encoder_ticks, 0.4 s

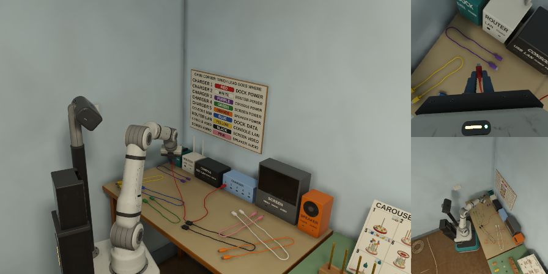R joints -46 15 99 6 42 -14, 459 430 137, 25 35 -90, 83 -56 1, 13. Torso joints 282. Base. Camera -265 -1194 970, 46 81 -36, 87 -49 3
1530,2214,3171,2119,2522,1886,13,282,0,0,2048

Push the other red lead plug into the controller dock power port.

1424,2379,2955,1886,2601,2422,7,282,0,0,2048
